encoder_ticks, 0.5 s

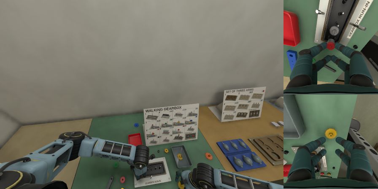R joints 48 61 -107 118 -132 49 52, 248 -189 51, -6 19 -98, -95 -32 0, 23, tips 18 -20 131, 19 20 131, -19 20 131, -19 -20 131. L joints 39 28 -92 110 -138 88 -59, 259 64 81, -6 9 -99, -81 -58 -1, 14, tips 19 15 131, 19 -15 132, -19 -5 128, -19 7 128. Torso joints 831. Base. Camera 136 15 780, 74 15 -66, 20 -98 0
2595,2740,832,3389,545,2600,2643,23,18,-20,131,19,20,131,-19,20,131,-19,-20,131,2497,2370,1004,3299,477,3050,1381,14,19,15,131,19,-15,132,-19,-5,128,-19,7,128,831,0,0,2048

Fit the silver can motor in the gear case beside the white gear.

2595,2741,832,3389,545,2600,2642,23,18,-20,131,19,20,131,-19,20,132,-19,-20,132,2498,2362,997,3295,476,3045,1365,0,19,5,127,19,3,124,-19,3,124,-19,-1,124,831,0,0,2048
